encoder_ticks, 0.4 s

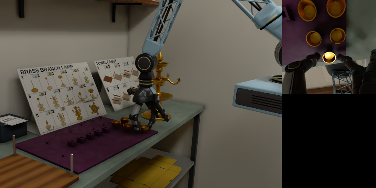R joints -27 42 0 118 0 20 117, 558 255 45, -1 0 -100, -1 -100 0, 53, tips 0 -40 176, 30 125 157, 0 37 178, -30 123 158. Torso joints 559. Camera -275 1194 476, 66 -72 -23, -73 -68 5
1742,2525,2050,3394,2052,2280,3380,53,0,-40,176,30,125,157,0,37,178,-30,123,158,559

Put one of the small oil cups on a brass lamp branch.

1741,2525,2049,3394,2052,2279,3381,39,0,-31,176,30,125,157,0,28,178,-30,125,157,559
